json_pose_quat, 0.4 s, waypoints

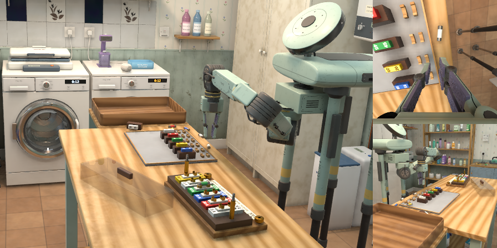R 495 -109 89, 0 1 -100, -98 19 0, 19. Base. Camera 1213 1740 708, -30 -91 -28, -95 30 6
{"arm": {"position": [0.495, -0.109, 0.089], "rotation": [0.005, -0.636, 0.771, 0.003], "gripper": 0.019}, "base": [0.000, 0.000, 0.000]}

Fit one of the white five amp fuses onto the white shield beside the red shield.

{"arm": {"position": [0.468, -0.177, 0.054], "rotation": [0.001, -0.618, 0.786, 0.000]}}
